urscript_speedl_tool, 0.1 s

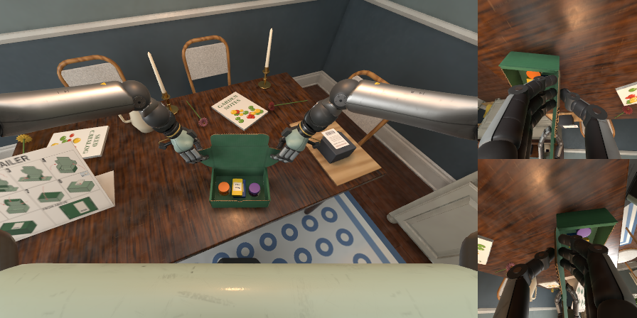R 154 573 421, -42 91 2, -4 0 -100, 3, tips 0 -11 145, 23 11 146, 0 9 147, -23 10 146. L -149 575 417, 42 91 1, -3 0 100, 2, tips 0 11 145, 23 -9 147, 0 -8 147, -23 -8 147. Base. Head 0 55. Camera 1505, 0 82 57, 100 0 0

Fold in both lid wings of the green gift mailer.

speedl(in_tool([-0.003, 0.020, -0.001, 0.13, 0.00, 0.31]), a=5) # right
rq_move(255) # right
set_thumb([0.000, 0.013, 0.000]) # right
set_index([0.000, -0.010, 0.000]) # right
set_middle([0.000, -0.010, 0.001]) # right
set_ring([0.000, -0.010, 0.001]) # right
speedl(in_tool([0.004, -0.023, 0.007, -0.14, 0.00, -0.32]), a=5) # left
rq_move(254) # left
set_thumb([0.000, 0.000, 0.000]) # left
set_index([0.000, 0.013, 0.000]) # left
set_middle([0.000, 0.000, 0.000]) # left
set_ring([0.000, -0.010, 0.001]) # left
set_base([0.000, 0.000, 0.00])
set_head([0.00, 0.00])
